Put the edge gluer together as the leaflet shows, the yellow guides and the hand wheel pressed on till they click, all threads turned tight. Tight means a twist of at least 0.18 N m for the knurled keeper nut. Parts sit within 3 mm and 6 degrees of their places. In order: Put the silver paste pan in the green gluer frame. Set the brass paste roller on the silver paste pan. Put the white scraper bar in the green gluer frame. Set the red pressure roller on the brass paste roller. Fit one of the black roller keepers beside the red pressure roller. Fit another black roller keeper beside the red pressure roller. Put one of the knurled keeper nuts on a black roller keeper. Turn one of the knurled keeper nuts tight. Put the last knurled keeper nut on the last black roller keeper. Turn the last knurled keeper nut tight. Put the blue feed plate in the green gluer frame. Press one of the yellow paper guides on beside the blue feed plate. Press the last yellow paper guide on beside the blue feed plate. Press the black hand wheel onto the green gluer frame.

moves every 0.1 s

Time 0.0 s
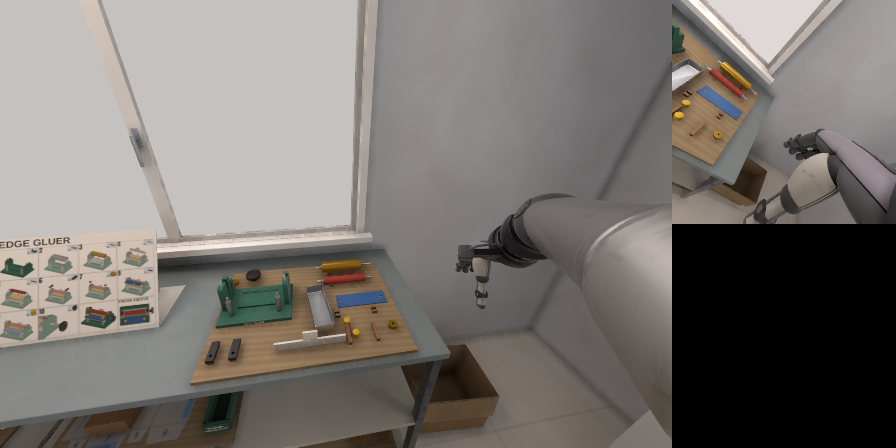C526 R565572334500600500515500599081t513490603i518589604m503590605r489590602e528517246 E509526

R499499500
B501503502
B505510507
R498500500 B511521513
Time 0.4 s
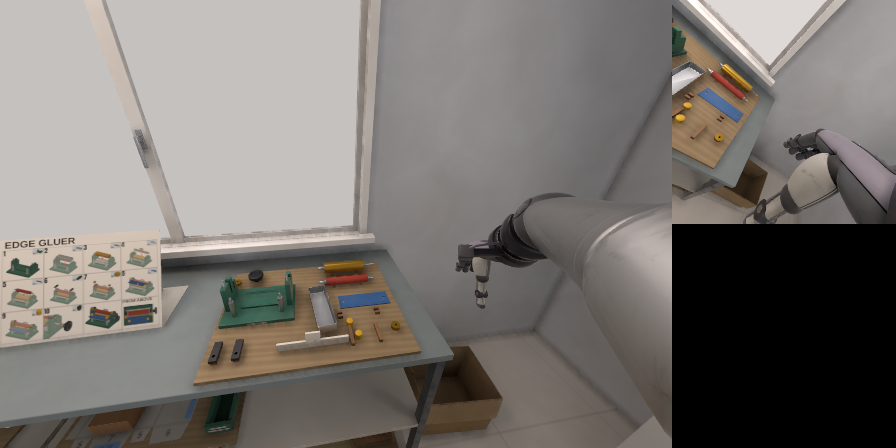C526 R564572335499600500515500599081t513490603i518589604m503590605r489590602e528517247 E509526

B516532520
B520541526
B524549531
B527555534
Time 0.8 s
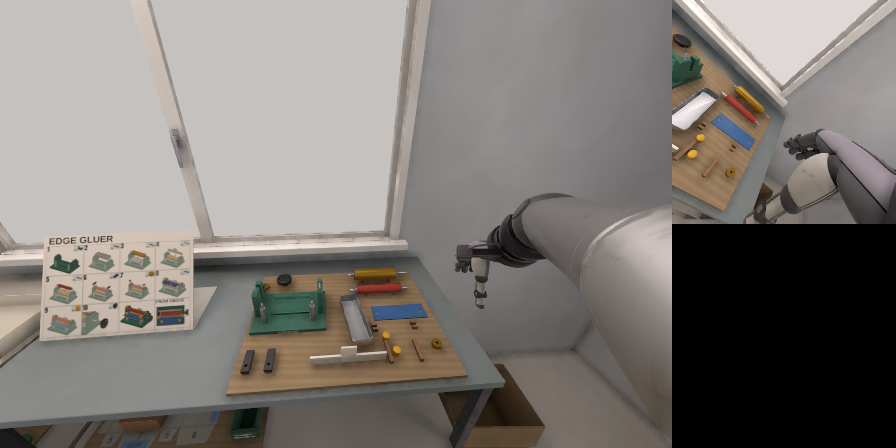C526 R564572334500600500515500599081t513490603i518589604m503590605r489590602e531517244 E509526

B529560537
B529562539
B529562540
B528561539
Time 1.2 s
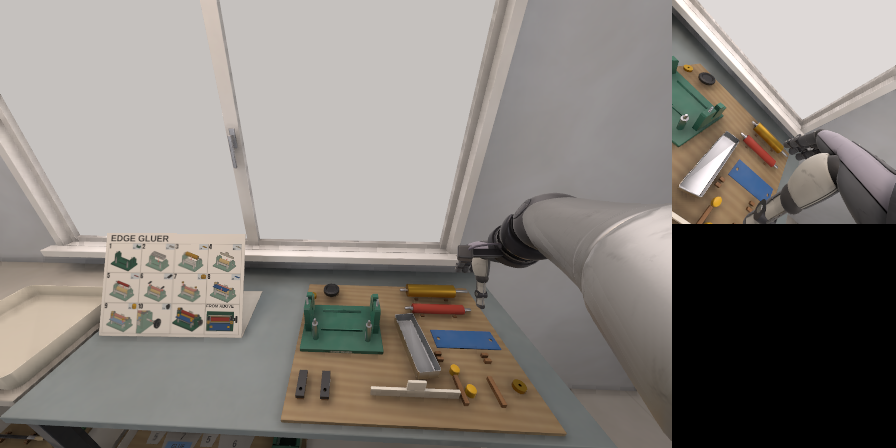C526 R564573334500600500515500599081t513490603i518589604m503590605r489590602e532517244 E509526

B527557536
B525551532
B522544528
B517535523
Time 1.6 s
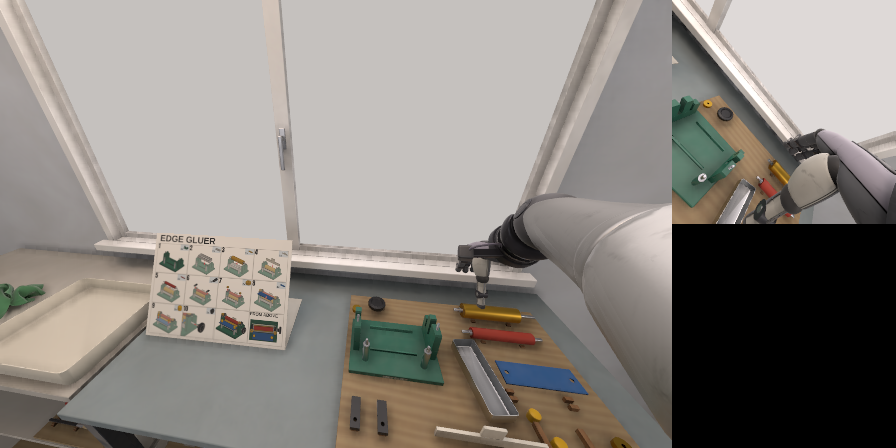C526 R565573334500600500515500599081t513490603i518589604m503590605r489590602e531517244 E509526

B512526517
B507515510
hold
hold
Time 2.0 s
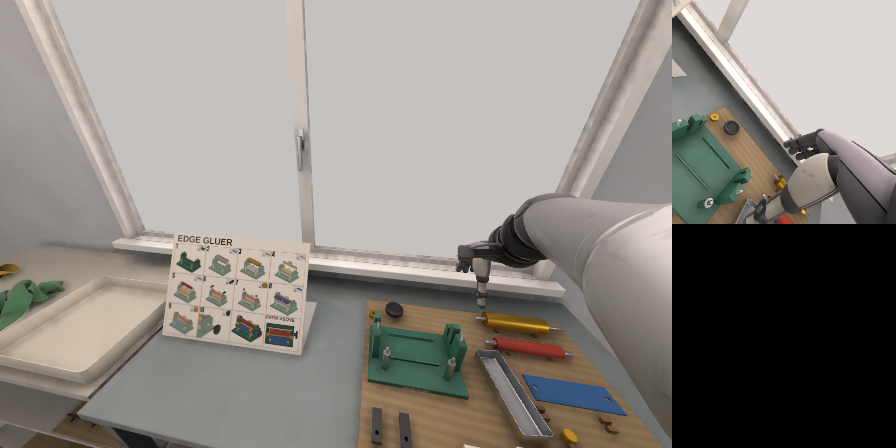C526 R565572334500600500515500599081t513490603i518589604m503590605r489590602e529517246 E509526

hold
hold
hold
hold
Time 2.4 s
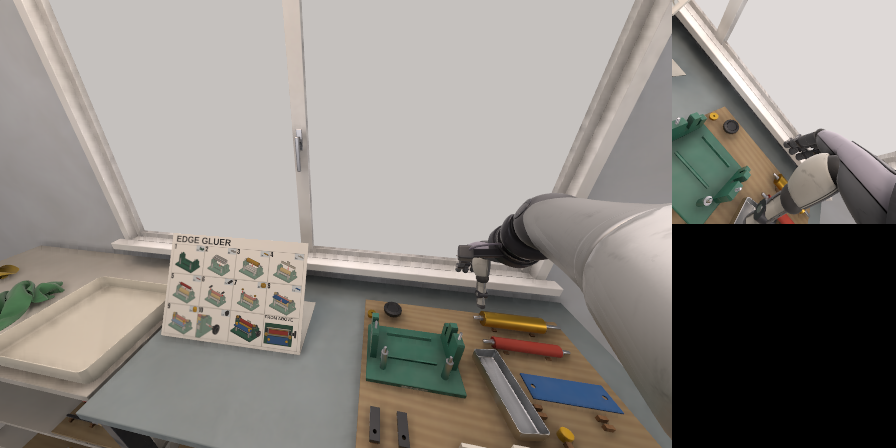C526 R565572334500600500515500599081t513490603i518589604m503590605r489590602e529517246 E509526

hold
hold
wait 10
R499500500
R496505500498498500500
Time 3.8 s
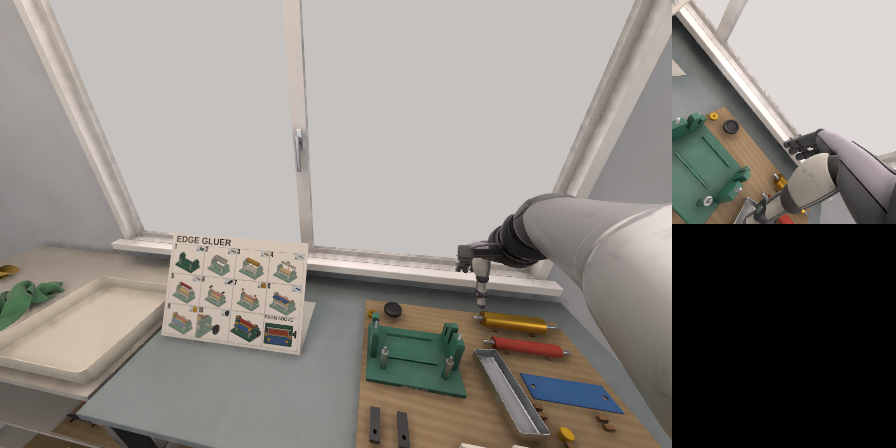C526 R564573334500600500515500599081t513490603i518589604m503590605r489590602e528517246 E509526

R491514500494493501500
R483527500489486502500e517501510
R474539499485478504500e528502515
R467548497482471506500e537505520
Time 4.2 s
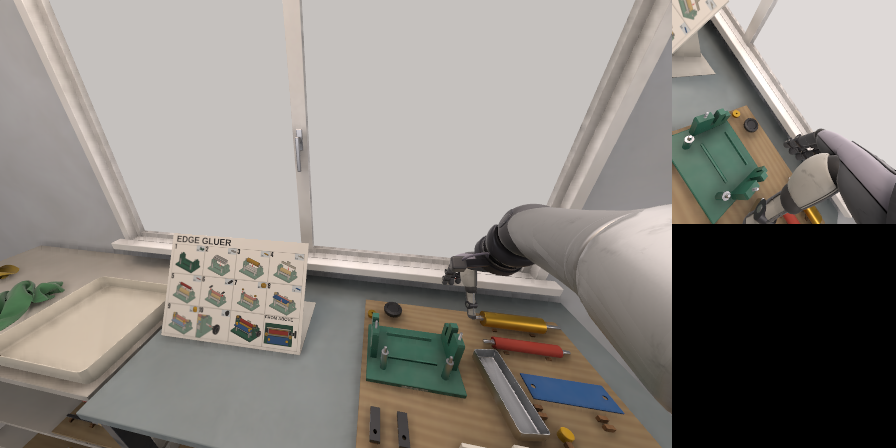C526 R559582334498599488499512599081t513490603i518589604m503590605r489590602e533517249 E509526

R460554492479463508500e545509525
R456554488479457510500e552515529
R455551483481452512500e559521530
R459542481485448515500e565529529
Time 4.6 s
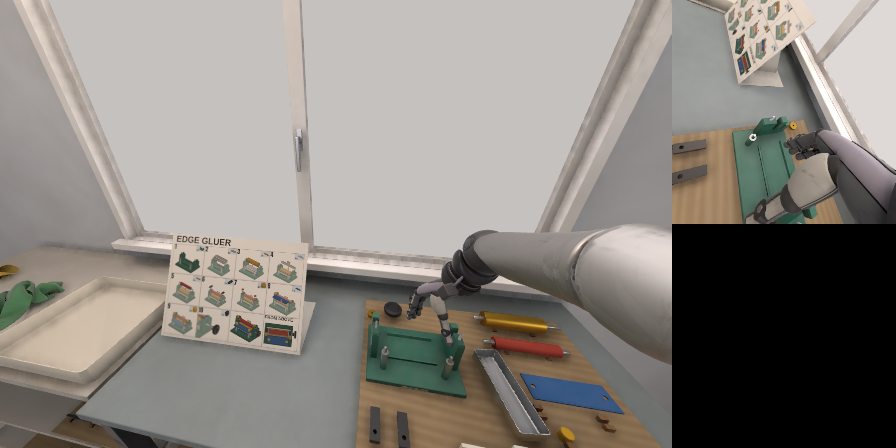C526 R545599329500594465452531582081t513490603i518589604m503590605r489590602e548521258 E509526

R466533480490447517500e569537527
R478523483496448519500e571544523
R492515487503451519500e571551516
R509509492508456519500e569556509
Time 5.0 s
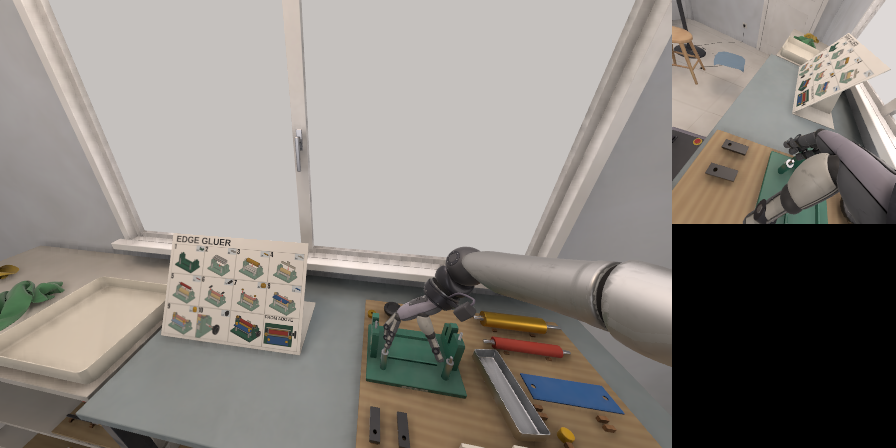C526 R538607324503592461410520540081t513490603i518589604m503590605r489590602e570534266 E509526

R526505496513463518500e566560500
R543504499516470515500e561560491
R557505500518477512500e555559482
R568507498518484508500e548555475
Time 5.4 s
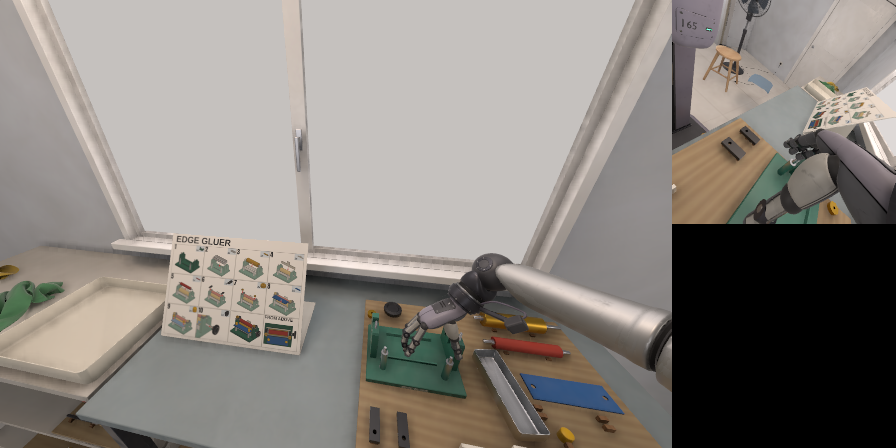C526 R552609324498597478400500509081t513490603i518589604m503590605r489590602e590553264 E509526

R574509494517490504500e541550470
R576510490515494501500e533543468
R574510486513498499500e527536467
R567509484510500497500e520528470
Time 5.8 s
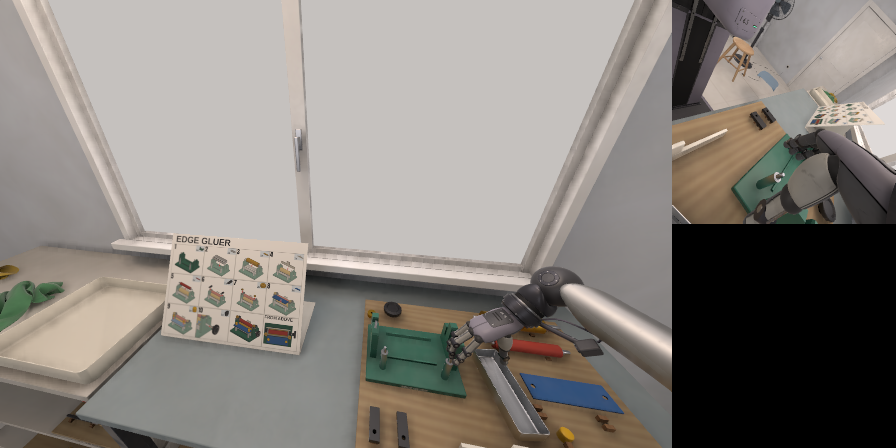C526 R576612322496600494400496502081t513490603i518589604m503590605r489590602e602568255 E509526

R556508483507501497500e515522474
R543506485505501497500e510515479
R527504489503501497500e507511487
R514501494
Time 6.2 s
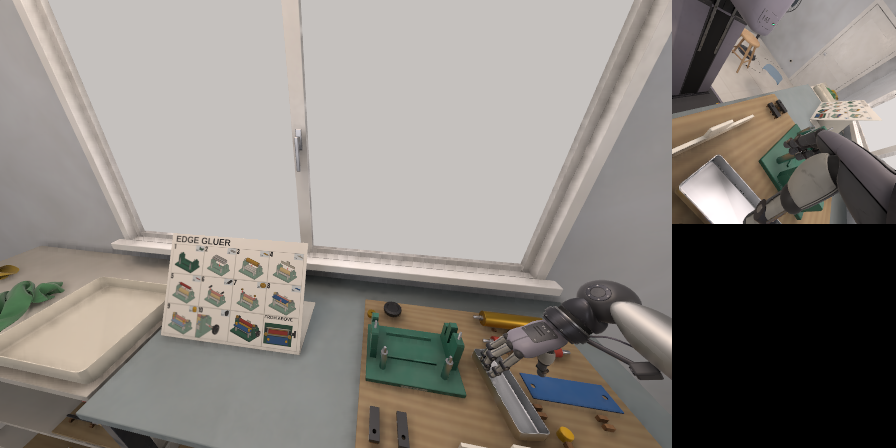C526 R590614318499600500400499503081t513490603i518589604m503590605r489590602e606574247 E509526

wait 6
R498499500
hold
R498498499
hold
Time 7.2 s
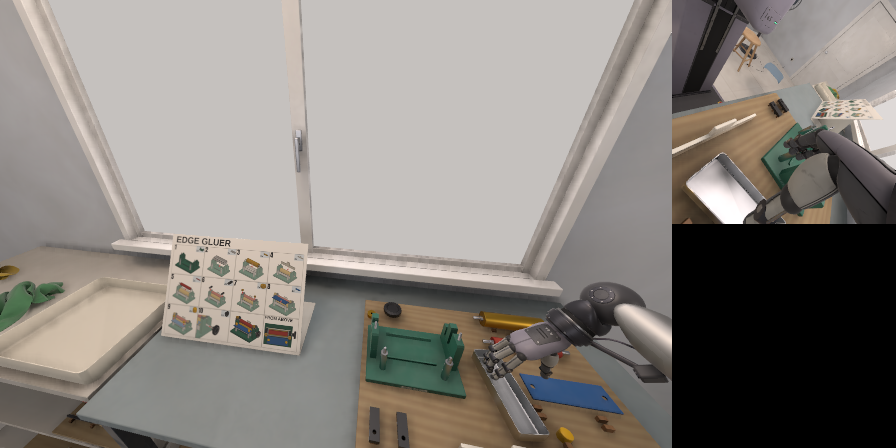C526 R590614317500600500400500503081t513490603i518589604m503590605r489590602e606575247 E509526

hold
hold
hold
R502511504t500505501i500495501m500495500r500495500
R505523508500501500500
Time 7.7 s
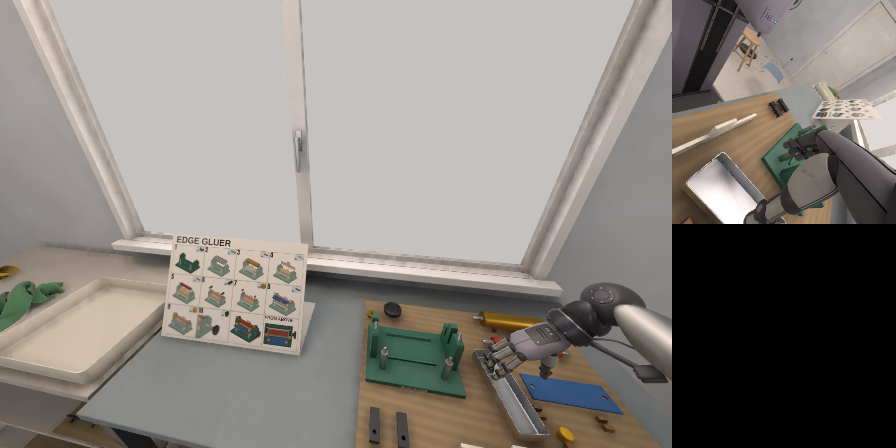C526 R591616318500600500400500503081t513492604i518586605m503587605r490587602e606575247 E509526

R508535511i500495501m500495500r500495500
R509540513t500504501m500499500r500497500
R509541512t500511502i500495501m500498500
R508540511500501500500t500503501i500499500m500499500
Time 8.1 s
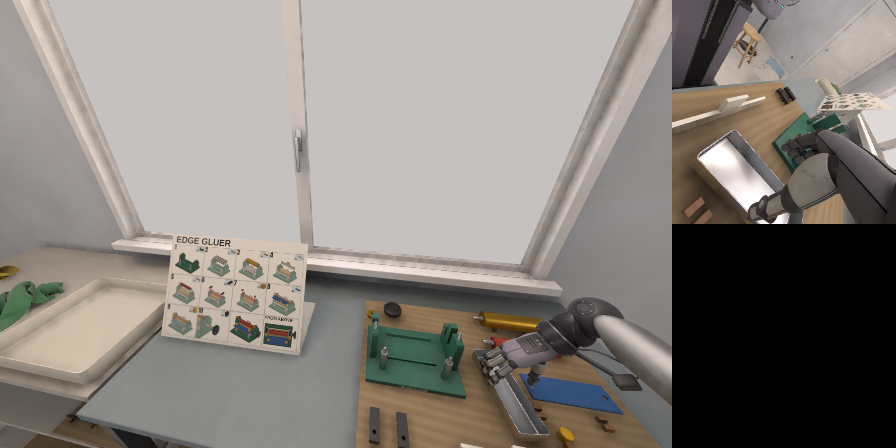C526 R594628322500600500400500504070t513500606i518581606m503584605r490583602e605577251 E509526

R506536507t500507501i500497501m500497500
R503531504t500510501i500495501m500496501
R501520501i500494501
Rt500492498i500503499m500501500
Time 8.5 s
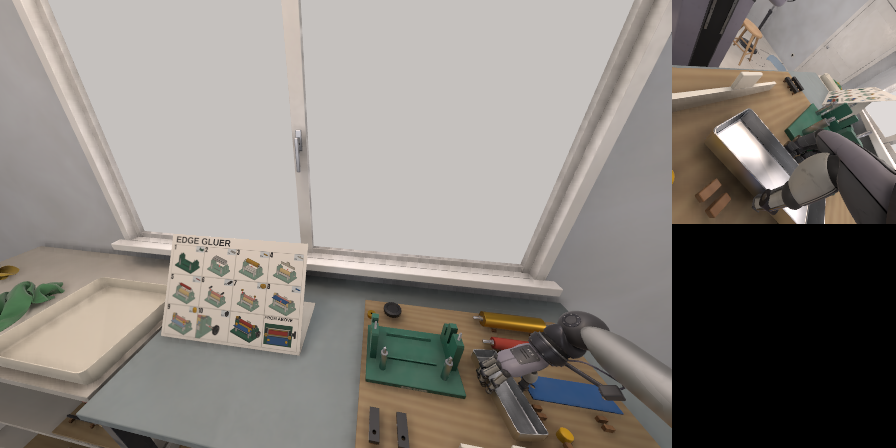C526 R595638323500600500400500504059t513507607i518576607m503580606r490583602e603580255 E509526

Rt500487497
Ri500503498m500497499r500496500
R499500499t500495499i500491499m500489499r500488500
Ri500489500m500488500r500488500
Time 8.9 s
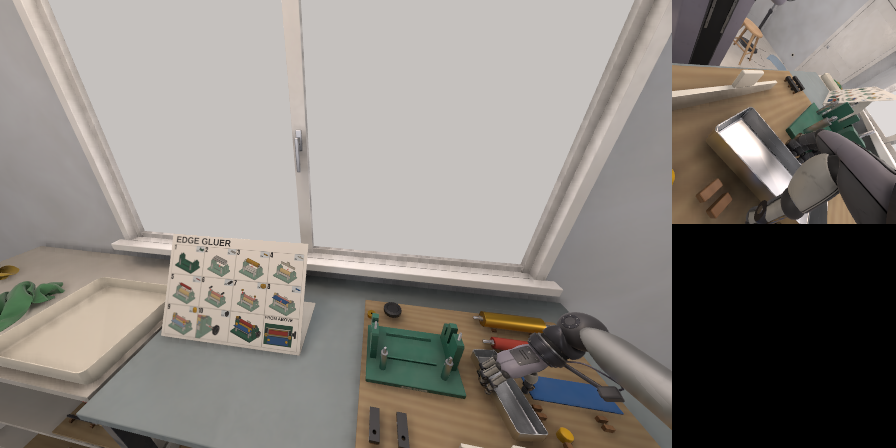C526 R595638323500600500400500504068t512494604i518575605m503575605r490575602e604581255 E509526

Ri500488500m500489500r500488500
Rt500511501i500499500m500501500r500498500
Rt501519501i500497500m500501499
Rt501528499i500491499m500496499r500500499
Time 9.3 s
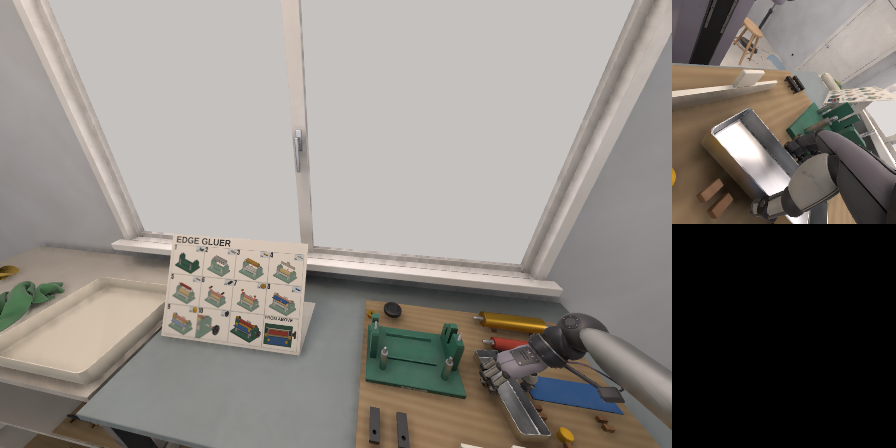C526 R595639323500600500400500505055t513504605i518570605m503572605r490571602e603581254 E509526

Rr500497500
Rt501521498i500487499m500493500
Rr500495500
Rm500493499
Rt500521498
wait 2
R499486500
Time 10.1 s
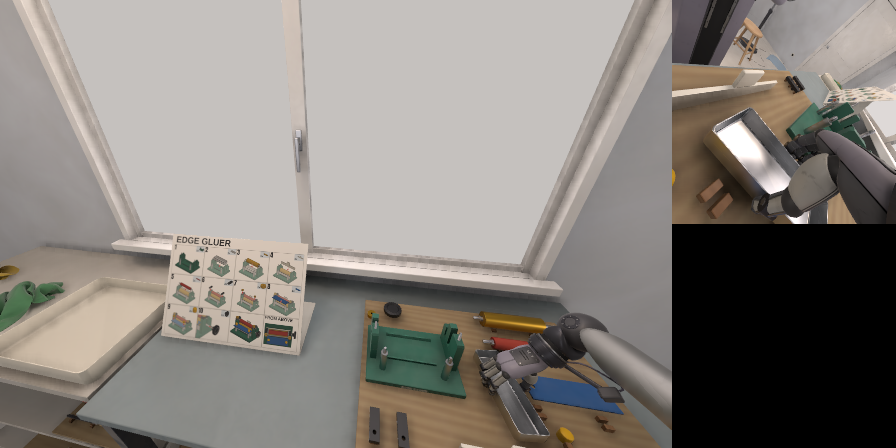C526 R595639323500600500400500504053t513504605i518570605m503570605r489570602e604581254 E509526

R499473500
R498459501500501500500
R494449502500504500500
R485440507500514500500
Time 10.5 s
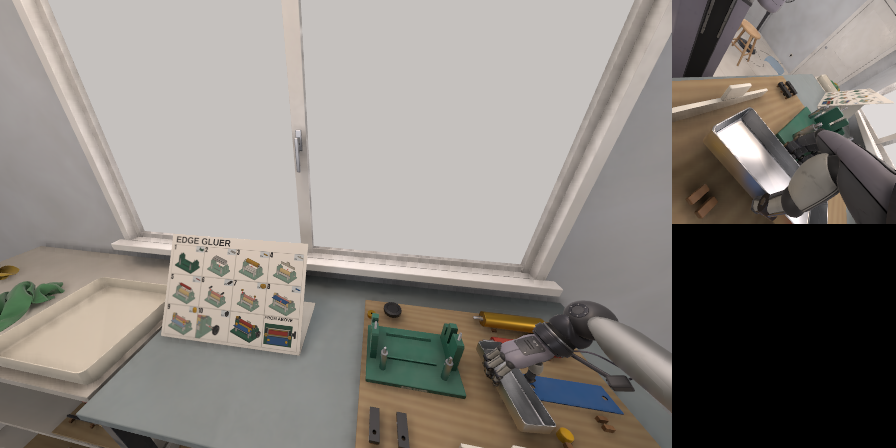C526 R595629323500600500400500506053t513504605i518570605m503570605r489570602e604577254 E509526

R474433513500525500500e503482487
R464435519500537500500e503482485
R456443523500544500500e502484486
R452454525500549500500e501485488
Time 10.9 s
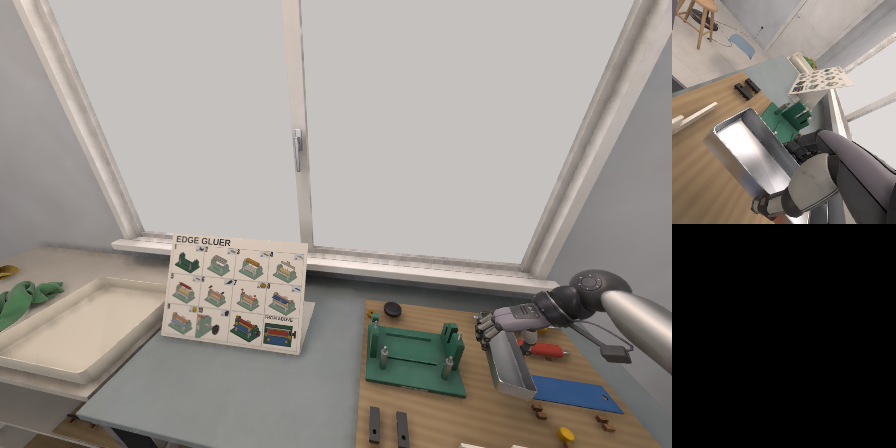C526 R585608329500600500408501538053t513504605i518570605m503570605r489570602e605571249 E509526

R450464526500550501500e498482494
R450472526500551501500t499522498e495480500
R450479526501551501500
R450487527501551501500
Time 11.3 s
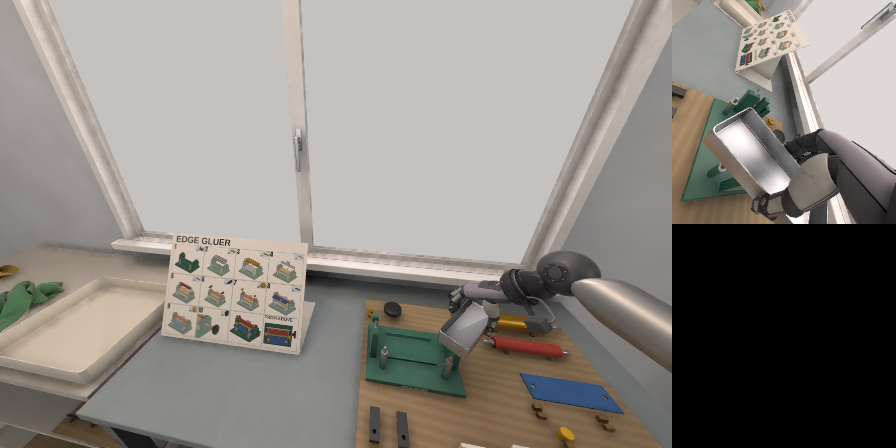C526 R570599337501600499442501581053t513504605i518570605m503570605r489570602e603565249 E509526

R450494527501551501500
R451505526501549501500e471468531
R454515524501546501500e467472536
R464526519501537501500
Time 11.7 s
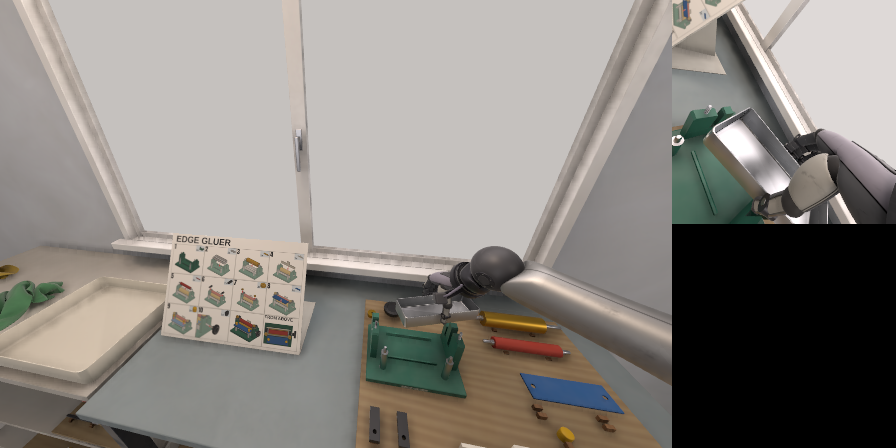C526 R555599346500600499492501600053t513504605i518570605m503570605r489570602e595554258 E509526

R475531513501526501500
R487525506501514500500
hold
hold
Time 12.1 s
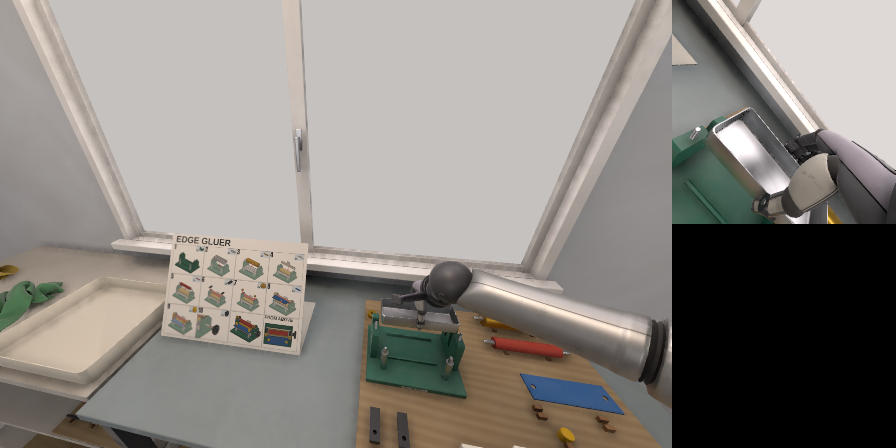C526 R549608349500600500515500599053t513504605i518570605m503570605r489570602e589552264 E509526

R498500499
hold
hold
R499508499501501501500
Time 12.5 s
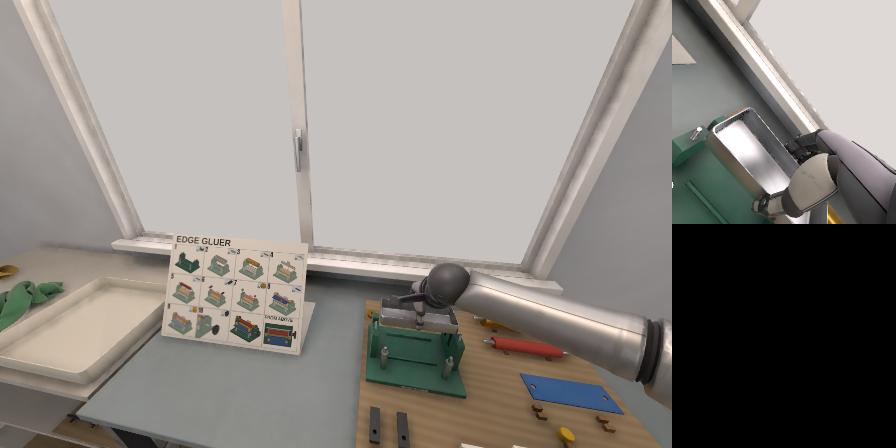C526 R549608349500600500515500599053t513504605i518570605m503570605r489570602e589552265 E509526

R499518498
R500530498
R499537498e502514507
R499541499e502517509
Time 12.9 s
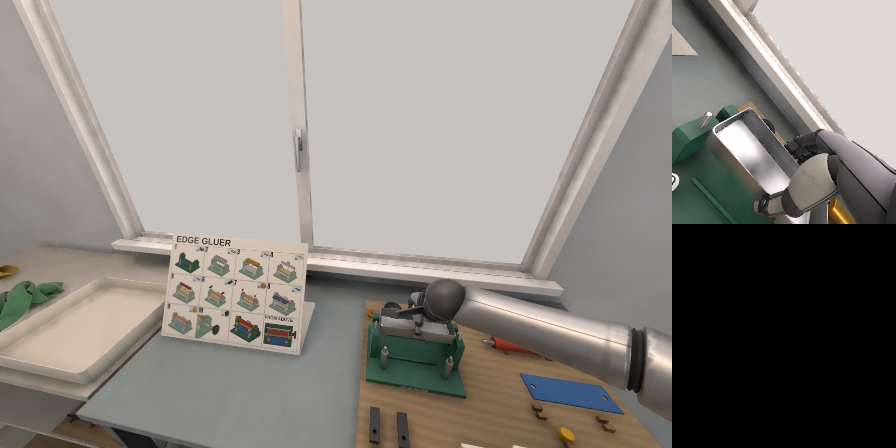C526 R549618349499600501516499599053t513504605i518570605m503570605r489570602e590555266 E509526

R498542499
R498538499
R498534499
R499526499
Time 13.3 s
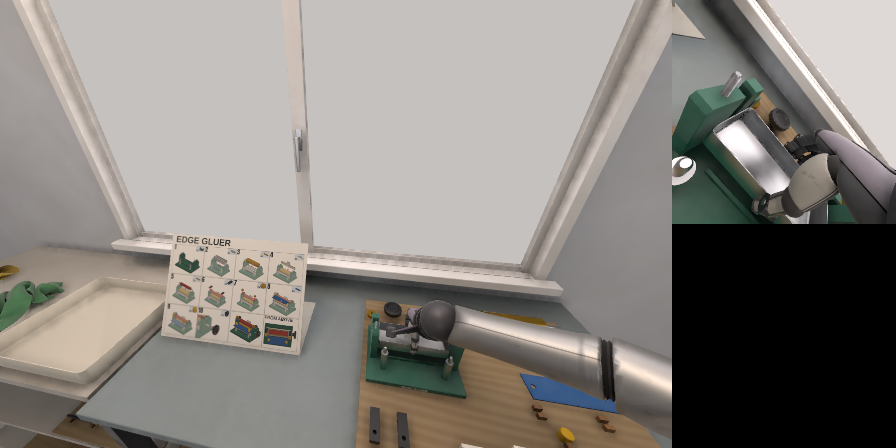C526 R549630349499600501516499599053t513504605i518570605m503570605r489570602e590560269 E509526

R499520499
hold
R499505499t498522498i499488499r501496500
hold
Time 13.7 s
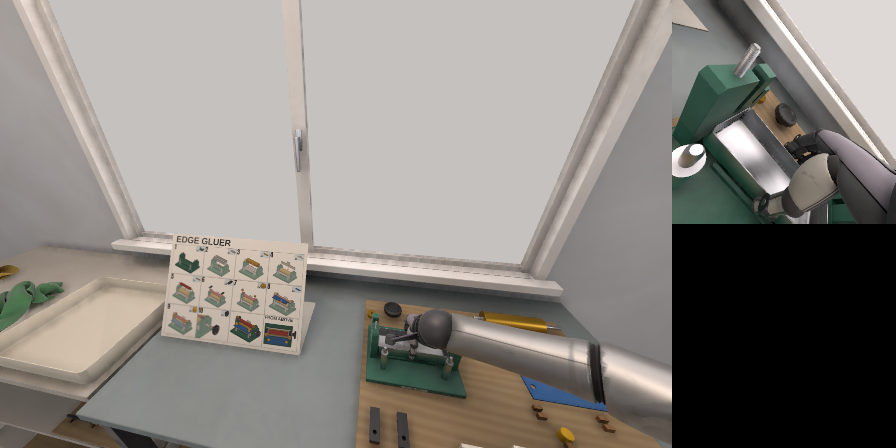C526 R549635349499600501516499599053t512504605i517570605m503570605r490570602e589562270 E509526

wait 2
R499499499t500516499i500491499m501496499r500497500
Rt500506500i500497500m500498500r500499500
Rt500499500i500501500m500501500r500501500
Rt500498500i500502500m500502500r500502500
Rt500497500i500503500m500503500r500504500
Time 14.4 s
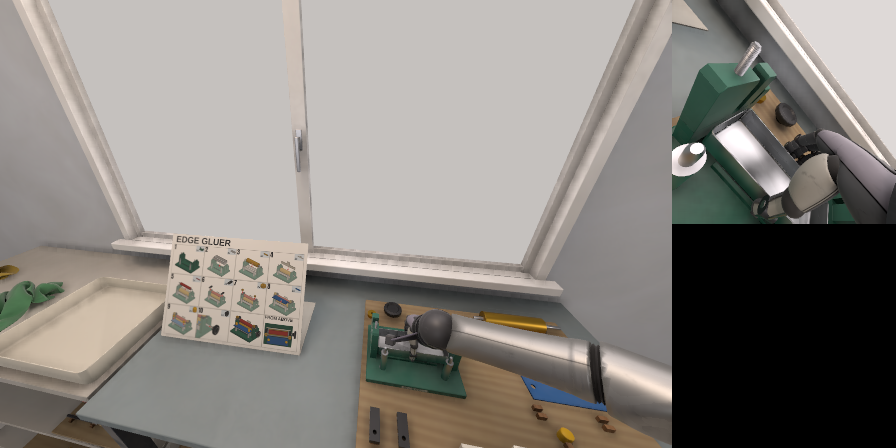C526 R549635349499600501516499599057t512502605i517572606m503572605r490572602e590562270 E509526

R499498500t500496500i500504500m500504500r500505500
Rt500496500i500507500m500507500r500507500
R499499500t500499500i500506500m500506500r500506500
R499497499
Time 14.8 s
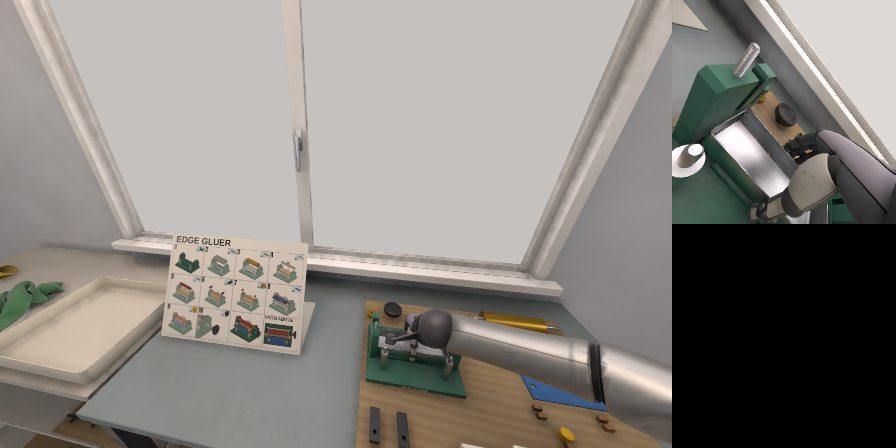C526 R549634349499600501516499599068t512498605i517579606m503579605r490579603e589562270 E509526

R499487499
R499474499t501502500i500497500m500497500r500497500
R501459500t501504500
R505450501m500497500r500497500e504485486
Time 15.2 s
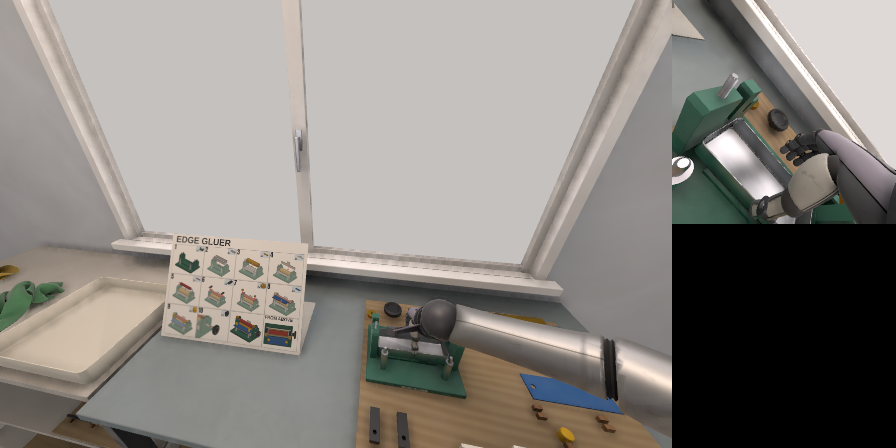C526 R549626349499600501516499599062t513502605i517576606m503577605r490577603e590559269 E509526

R520445504502500500500t500504500
R537445507503500499500t500501500
R556457511505501499500t500505500i500497500m500498500
R570472514506501498500t500499500i500501500m500499500
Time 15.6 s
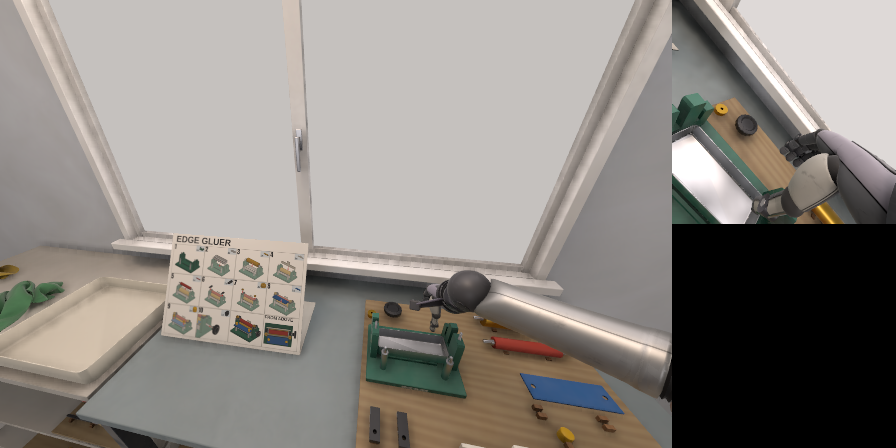C526 R561610351499600505516496599057t513505605i517575606m503575605r490577603e593555262 E509526

R578490516507501498500i501500500e520517480
R582502517508501498500i500501500m500501500e518521484
R582511517508501498500e515524489
R582517516508501498500e512525494
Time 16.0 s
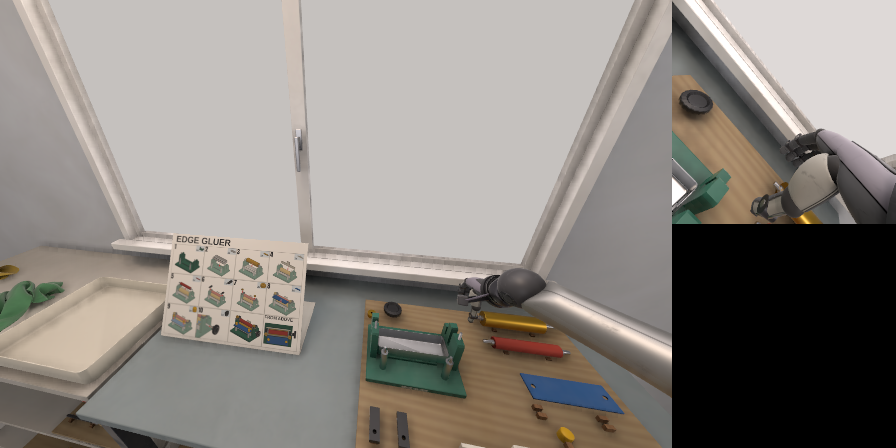C526 R587610357501599513517487598060t513503605i517576606m503576605r490577603e599561256 E509526

R580521516507501498500
R580525516507501498500
R578528516507501498500
R575529515507502497500
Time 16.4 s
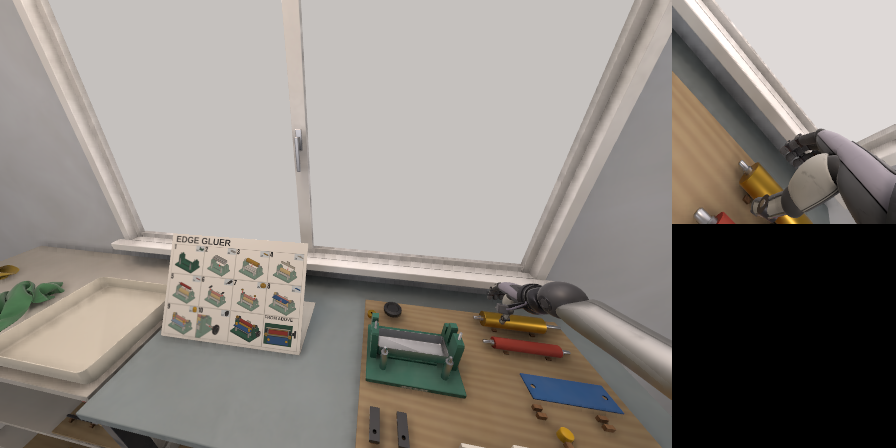C526 R613619363502598520517480596060t513503605i517576606m503576605r490577603e601569258 E509526

R565526513507502497500
R551521510
R532513506
R516506502502500499500
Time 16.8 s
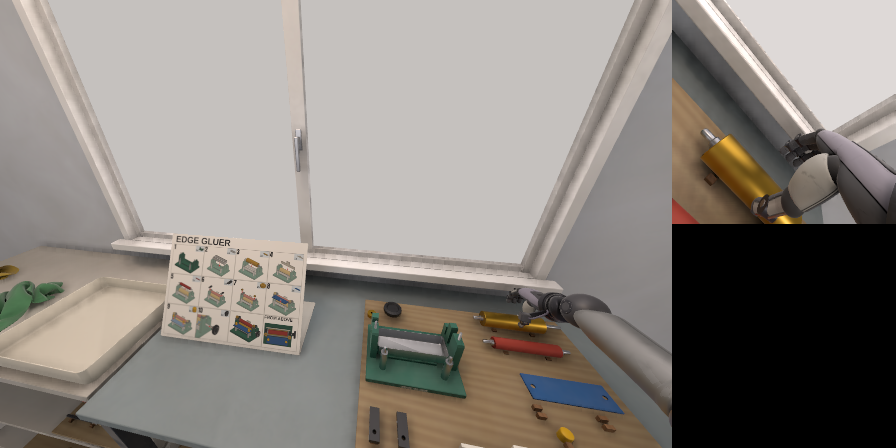C526 R629626366504597524519475595060t513503605i517576606m503576605r490577603e598578264 E509526

hold
hold
hold
hold
R498511501500499500500
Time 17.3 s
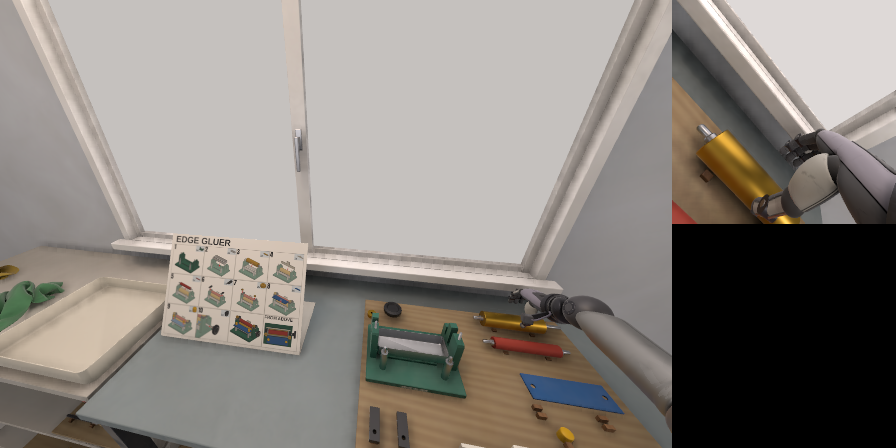C526 R630626366504597525518474595060t513503605i517576606m503576605r490577603e598579264 E509526

R498522503500498500500
R498530503
R499530502
R499520500
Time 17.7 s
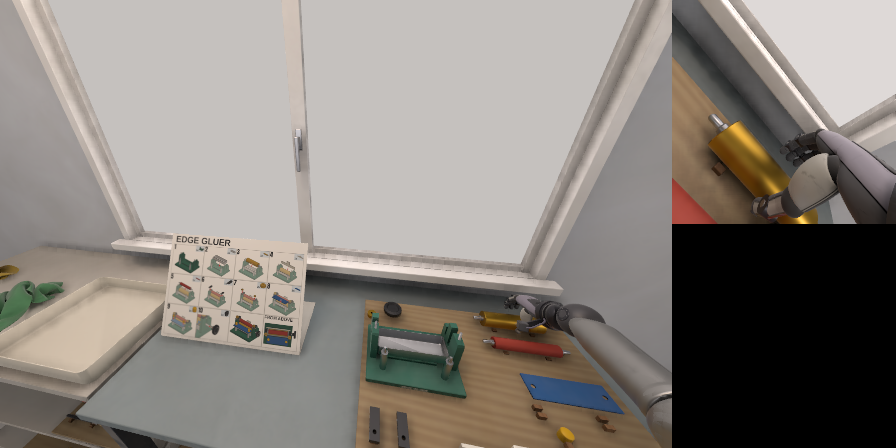C526 R629634367504597525517475595060t513503605i517576606m503576605r490577603e596584267 E509526

R499510499
hold
R499500499t500503500i500497500m500496500r500497500
Rt500510500i500489500m500488500r500489500
